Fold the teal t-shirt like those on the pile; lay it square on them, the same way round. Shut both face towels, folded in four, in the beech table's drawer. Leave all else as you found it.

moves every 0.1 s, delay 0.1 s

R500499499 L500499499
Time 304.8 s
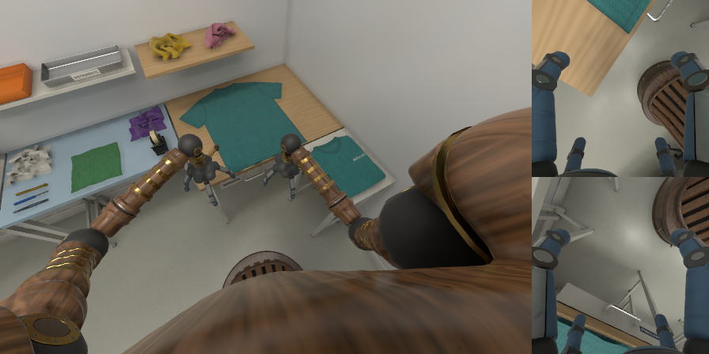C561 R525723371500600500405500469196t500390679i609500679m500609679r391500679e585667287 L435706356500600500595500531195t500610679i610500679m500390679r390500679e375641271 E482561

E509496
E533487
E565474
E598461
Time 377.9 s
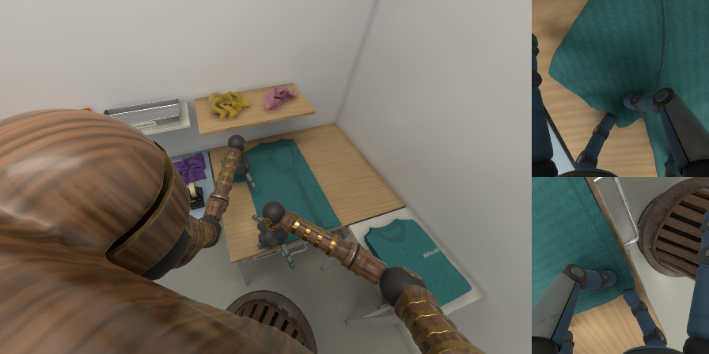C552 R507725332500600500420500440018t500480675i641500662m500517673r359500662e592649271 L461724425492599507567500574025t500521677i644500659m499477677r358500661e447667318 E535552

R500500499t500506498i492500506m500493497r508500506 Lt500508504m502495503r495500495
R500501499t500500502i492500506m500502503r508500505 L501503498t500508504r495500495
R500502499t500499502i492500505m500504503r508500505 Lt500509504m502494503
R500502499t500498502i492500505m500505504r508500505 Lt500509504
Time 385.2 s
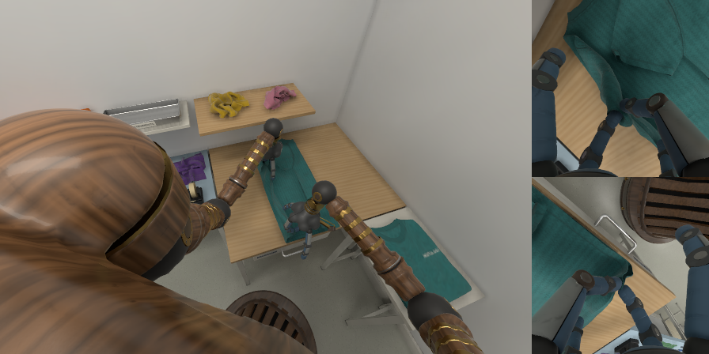C552 R532706337473596492407472475000t500490674i616500677m500508673r385500677e606651255 L504698437492596527597501525001t500512676i616500677m500491674r385500677e454660333 E535552

R514503502500504504500 L520503505501507500500e504492514
R513503501500504503500 L520503505501507500500t500492495m501511493
R513504501499504503500 L520504505500507501500
R512504502499504503500 L519503506500506501500t500493496m501509494
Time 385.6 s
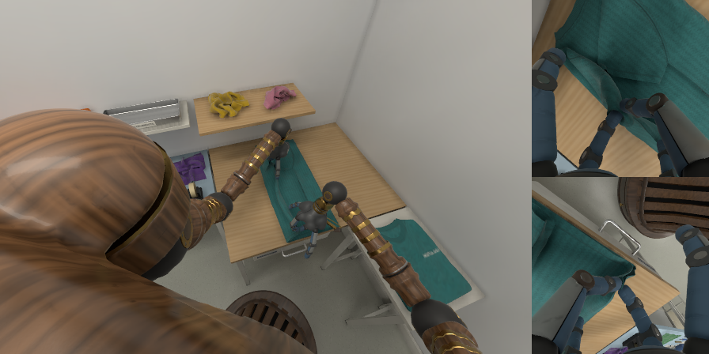C552 R537708339467594493408466481000t500490674i616500677m500508673r385500677e608653251 L512700439494596528599502514001t500512676i616500677m499491674r385500677e456657338 E535552

R512504502500504503500 L518504505500506500500t500492495m501511493
R510505501500503503500 L517504504500506500500t500493496m501510494
R510505500500502503500 L517505504500506500500
R510505501500502503500 L517506504500505500500
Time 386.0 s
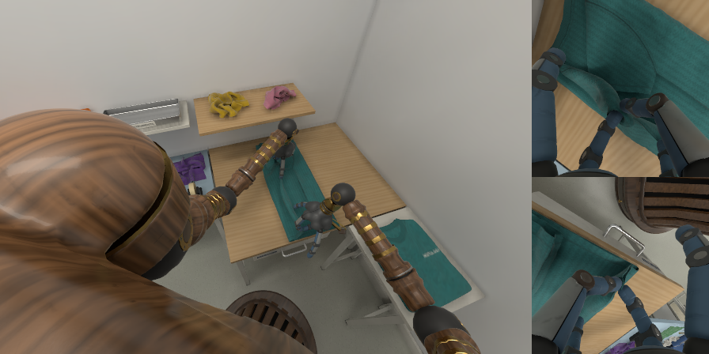C552 R542710340462592494409462486000t500490674i616500677m500508673r385500677e608654248 L520702442495596528600504505001t500512676i616500677m499492674r385500677e460653342 E535552

R509506501500503503500 L516506505500505500500t500492495m501511493
R508507501500503503500 L515507504499505500500t500493496m501510494
R508507501500502503500 L514508504499504500500t500492495m501511493
R507506500499502502500 L513507504500504500500
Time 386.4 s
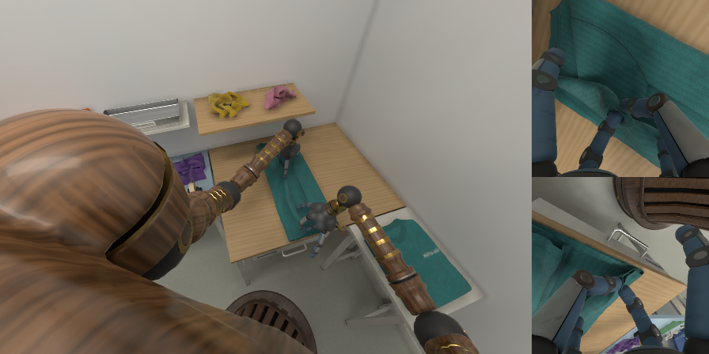C552 R546713341458590495410457490000t500490674i616500677m500508673r385500677e608655245 L528706445496596527600505497001t500512676i616500677m499492674r385500677e464650346 E535552

R507507500499502502500 L513507503500504500500t500489493m501515490
R506507500500502502500 L513507502500503499500t500493496i499500500m501509494r501500500
R506507500501503502500 L512506503500503499500
R506507500500503502500 L511506503r499500500
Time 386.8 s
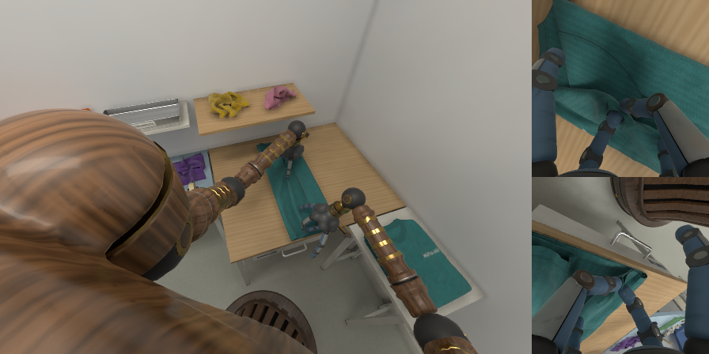C552 R548716342454589496411454493000t500490674i616500677m500508673r385500677e607656244 L533710447498597526600505492000t500512676i615500677m499492674r385500677e467648349 E535552

R506507500500502502500 L510507502500502500500i501500500r499500500e508490509
R505508500500502502500 L510507502500502499500e508491509
R504507500500502502500 L509506502500502499500t500492495m501511493
R502504499 Lt500493496i499500500m501510494
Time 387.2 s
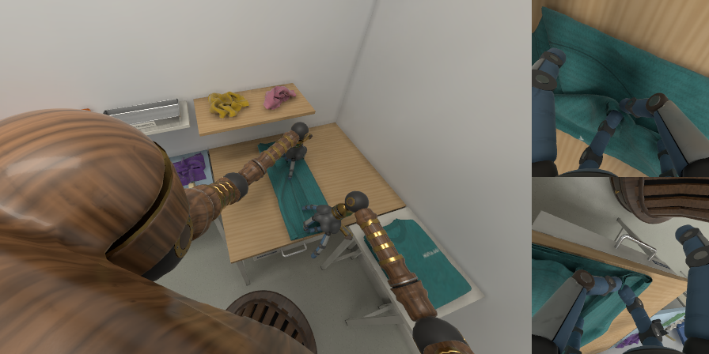C552 R551720343451587497413451496000t500490674i616500677m500508673r385500677e607657242 L538713449499597526599504489001t500512676i616500677m499492674r384500677e470645352 E535552

Lm501509495
L500498499
R500499499 L500499499i501500500
hold
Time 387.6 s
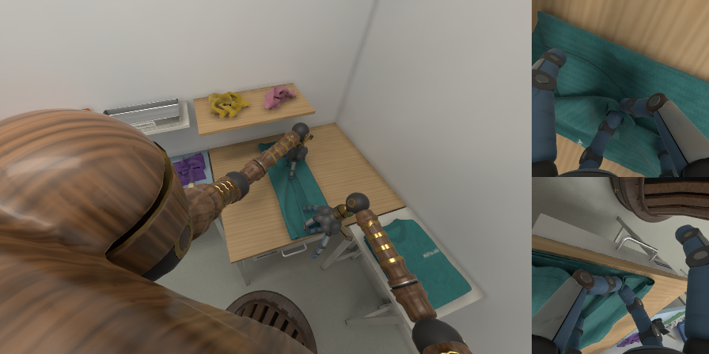C552 R551721343450587498413450497000t500490674i616500677m500508673r385500677e606658241 L539714449499597525599504488001t500512676i614500677m499492674r384500677e471644352 E535552

hold
hold
R499497498 L496495497
R497495498500499499500e504497504 L493492495500499500500
R496494498e505496505 L491492495500498500500
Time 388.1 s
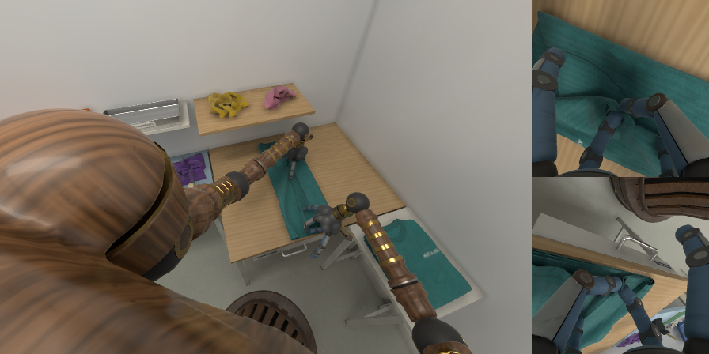C552 R551721343451587498413450497000t500490674i616500677m500508673r385500677e606658241 L539714449499597525599504488001t500512676i616500677m499492674r385500677e470645352 E535552

R496494498500499499500 L491492495499497500500
R495494497500499499500 L490490495
R495494497501499499500 L489490495500498501500
R495493497501499499500 L489491494500497501500
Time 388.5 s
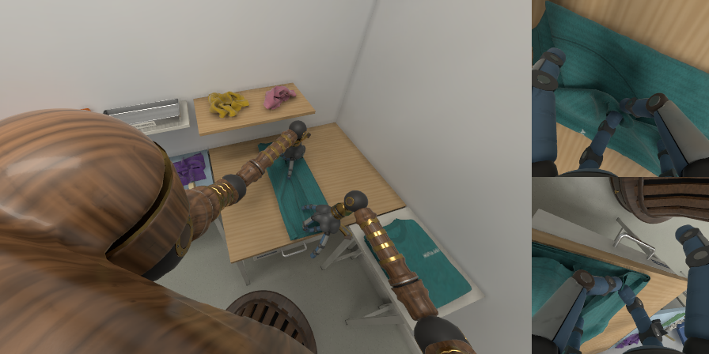C552 R549719342452588497412452496000t500490674i616500677m500508673r385500677e607657242 L535710447499597524600504491001t500512676i616500677m499492674r385500677e468647350 E535552

R494493497500498498500 L489491493500497500500
R494493497 L488491494500497500500
R493493497500499499500 L487491495499497501500
R493493497500499498500 L487491494499497501500
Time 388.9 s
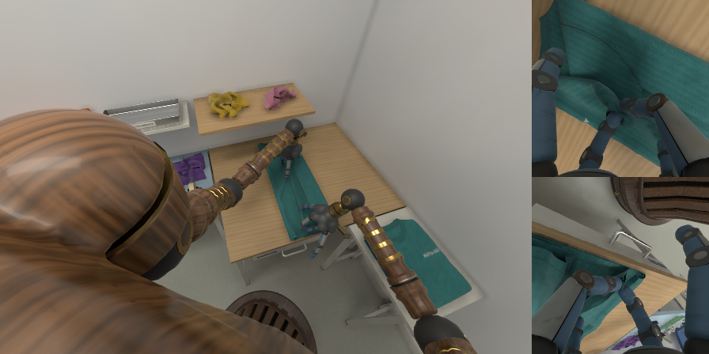C552 R547716341454589496411454494000t500490674i616500677m500508673r385500677e608656243 L529707445498597525600504495001t500512676i616500677m499492674r385500677e464649348 E535552

R493493497501498498500 L486492493500497500500
R492493496501498498500 L484492493500496500500
R490493496500497498500 L483491492500496500500
R488492496500497497500 L481491492500495500500e490504495
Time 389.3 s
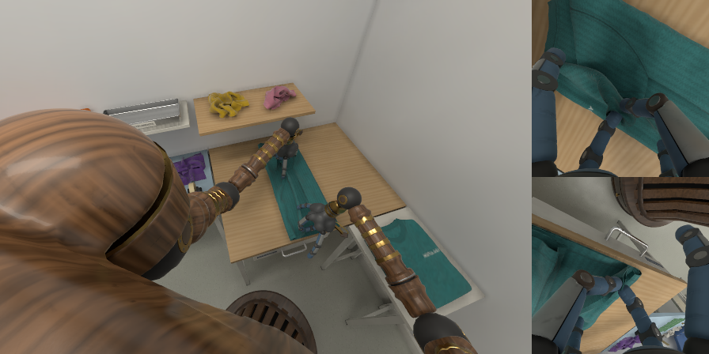C552 R544713340457590496410457491000t500490674i616500677m500508673r385500677e607656244 L523703443496597524600504500001t500512676i616500677m499492674r385500677e461652345 E535552

R487492495501497497500 L479492491500495500500e489504494
R486492494501497497500 L477491491501495500500t500490494m501513491
R486492494500497497500 L478492490500495500500t500491495m501511493
R486492495500497497500 L480492491500495500500t500489493m501515490
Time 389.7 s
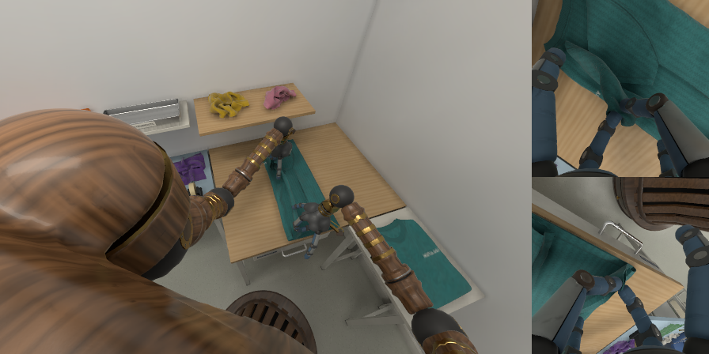C552 R538710339462592495409461487000t500490674i616500677m500508673r385500677e607655247 L514700439495597524600503508001t500512676i616500677m499492674r385500677e456655340 E535552

R488493496501496497500 L481493492500495500500t500490494i499500500m501514491r501500500
R489494496501496497500 L484494494501495500500t500491495m501511493
R491495496501497498500 L486496494500495500500t500492496m501510494
R494496497500498498500 L491497495500496501500t500493496
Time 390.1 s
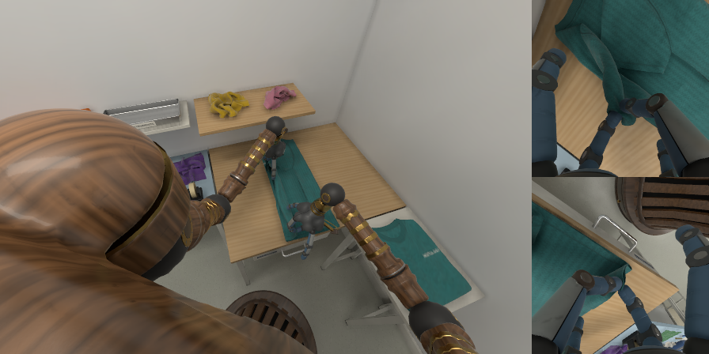C552 R533707338467594494408466482000t500490674i616500677m500508673r385500677e606654251 L506697437494597525599502515000t500512676i615500678m499492674r386500677e454658336 E535552

R498498498 L497497498501497501500r499500500
R503501499 L505500500500500500500t500492496
R507503500500502502500 L512503502500504500500
R511504502500503503500 L517505504500505501500i501500500
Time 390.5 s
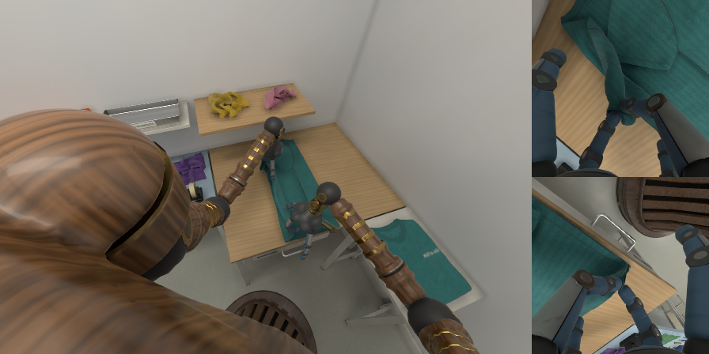C552 R532707337469595493407468480000t500490674i616500677m500508673r385500677e606653252 L504697436493597524598502519001t500512676i615500678m499491674r385500677e454659335 E535552

R513505503500503503500 L520507504500505501500t500492495
R513506503500503503500 L520507504500505500500m501511493e506492512
R512507502499503503500 L519507504500505500500e505492512
R510506501500502503500 L516507504500505500500t500489494m501515491
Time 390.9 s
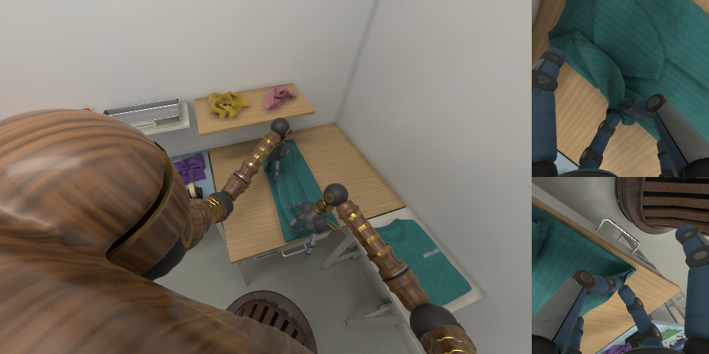C552 R537710339464593494408464484000t500490674i616500677m500508673r385500677e607654249 L512701438494597525599503511001t500511676i616500677m499491675r385500677e456656339 E535552

R509506501500503503500 L515508503500506500500t500490494i499500500m501514492r501500500
R509507500500503503500 L513507503500506500500t500492495m501511493
R508507500500503503500 L513507503500505500500m501512493
R507507500500503503500 L512508502499505500500r499500500
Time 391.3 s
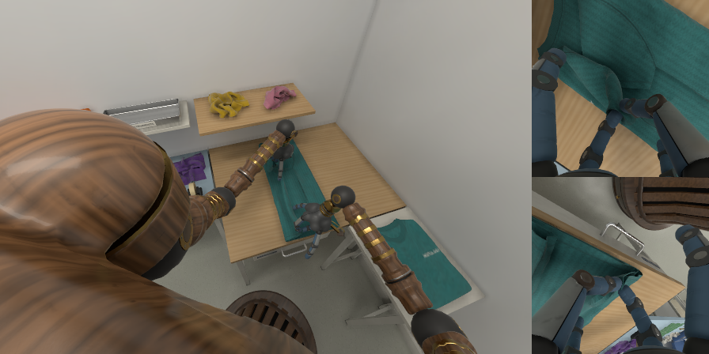C552 R541713340459591495410459488000t500490674i616500677m500508673r385500677e607656246 L519704441495597524600504503000t500511677i615500678m499491675r386500677e459654342 E535552

R507507500500502503500 L511509502500505500500
R507507500500502503500 L510508503500505500500t500491495
R506507500499503503500 L509508502499504500500i501500500
R506508500500503503500 L508507502499504499500t500490494m501513492
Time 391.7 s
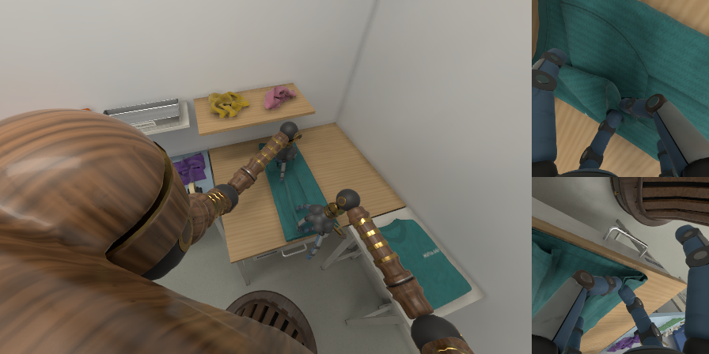C552 R543716340455589496411455492000t500490674i616500677m500508673r385500677e606657243 L524709442496597524600505495000t500512677i615500678m499492675r384500677e461652344 E535552

R505508500500503503500 L508508501500504499500t500491495m501512493
R505508500500503502500 L507508501500503500500
R504507500500502502500 L506507501500503500500
R502504499 L504503500
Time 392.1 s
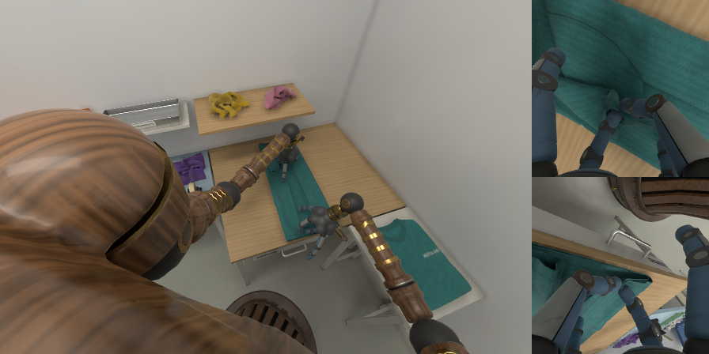C552 R546720341451587498413451496000t500490674i616500677m500508673r385500677e605659241 L527713443498597522599505490000t500512677i616500677m499492675r384500677e463651346 E535552

hold
hold
hold
L500499499
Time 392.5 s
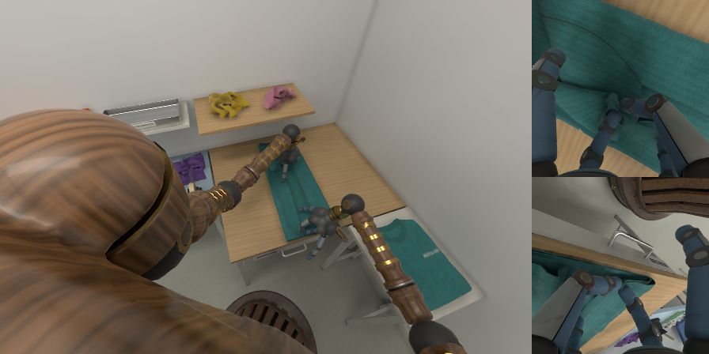C552 R546721341450587498414450497000t500490674i616500677m500508673r385500677e605659241 L528714444499597523599504488000t500512677i616500677m499492675r384500677e464651346 E535552

L499498499
R499497499500500499500 L496494498500499500500
R497494498500499498500 L492489496500497500500
R495492497 L490486495501495500500
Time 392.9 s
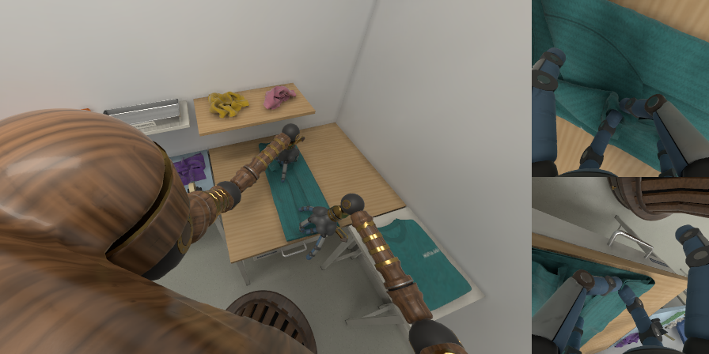C552 R546720341451587498413451497000t500490674i616500677m500508673r385500677e605659241 L527713443498597522599504490000t500512677i616500677m499492675r384500677e463651346 E535552

R494491497501499498500e504496505 L490487494501495500500e494501499
R494491497501498497500 L489487494501495500500t500489493m501514491
R495492497500498497500 L487487495501495500500t500490494i499500500m501512492
R493492496500498498500 L487487495501495500500t500489493m501514491
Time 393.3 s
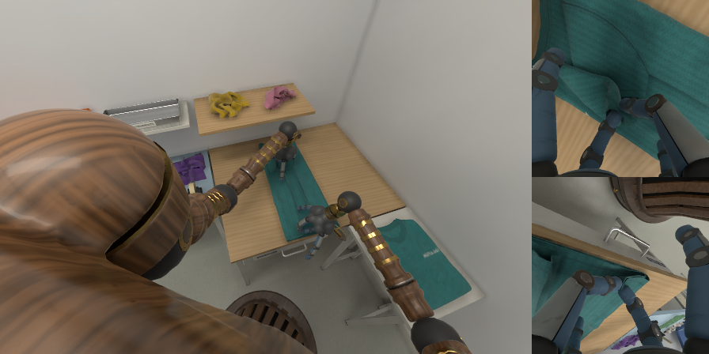C552 R543717341454589497411454494000t500490674i616500677m500508673r385500677e606658242 L522707442497597524600504497000t500512677i616500677m499492675r384500677e460653344 E535552

R492492496500498498500 L486487494501495500500t500490494m501512492
R491491496500498497500 L486488493501494500500m501512493
R491491496500498496500 L485489493501494500500t500489494m501514492
R490491496501497496500 L483488493501494500500t500490494m501512492
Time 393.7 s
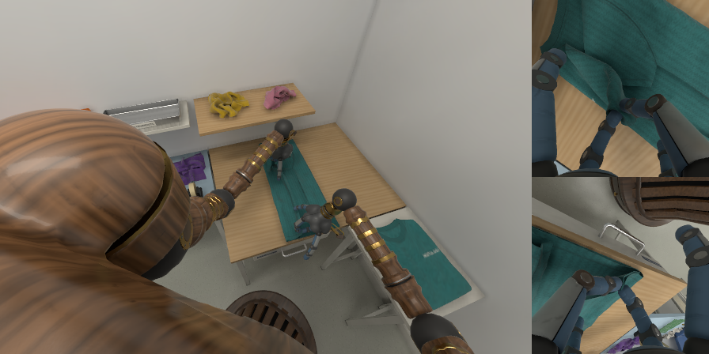C552 R540714339458591496410458492000t500490674i616500677m500508673r385500677e606657244 L516702439496597525600503506000t500512677i615500678m499492675r384500677e457655340 E535552

R488490496501496496500 L482488492501494500500m501512493
R487490495501495496500 L482488492501493500500t500489493i501500500m501514491
R486490495501495495500 L481488492501493500500t500490494m501513492
R485490495501496495500 L480489491501493500500t500487492m501516489e492504494
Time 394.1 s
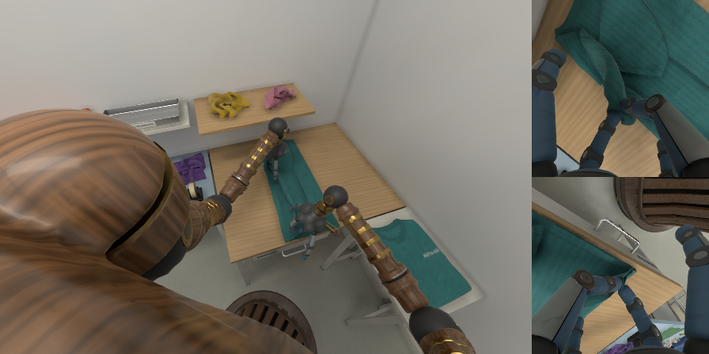C552 R535710338465593495408464485000t500490674i616500677m500508673r385500677e606655248 L508697437494596526599502516000t500512677i615500677m499492675r384500677e455658336 E535552

R484491494501495495500 L479490491501493499500t500485491m501520487
R485493494501495495500 L479493491501493499500t500487492i499500500m501516489r501500500
R486495495501495495500 L478495490501493500500t500490494m500512492
R486497495501496496500 L477498490501493500500
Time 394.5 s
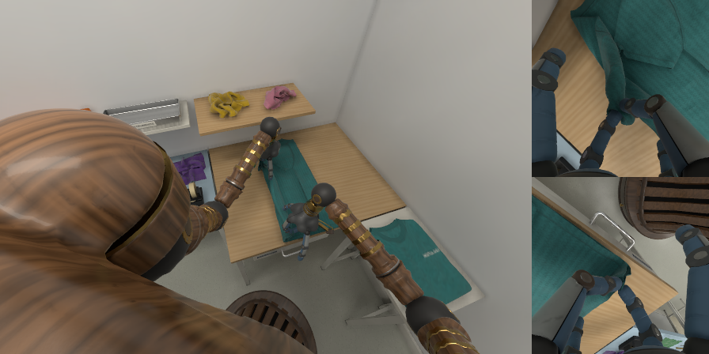C552 R528706336473596494406472478000t500490674i616500677m500508673r385500677e605653253 L498694433493596528597500526000t500512677i615500678m500492675r385500678e452661331 E535552

R487500495501496496500 L475502489500493499500
R486501495502496496500 L473505488500493500500r499500500
R486502495502496497500 L471507488500493500500
R487503495502496497500 L472508488499493500500t500489493i501500500m500514491
